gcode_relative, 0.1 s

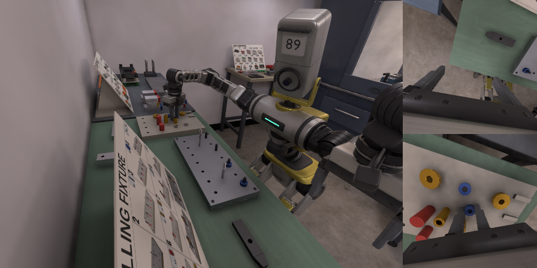R 373 -383 15, 0 0 -100, -91 -42 0, 23. L 336 391 154, 0 0 -100, 0 -100 0, 110. Base. Camera 702 474 449, -43 -75 -50, -88 47 6

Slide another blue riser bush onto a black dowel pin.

T1 G91 G1 X0.1 Y0.0 Z2.3 A0.0 B0.0 C0.0 S8.8
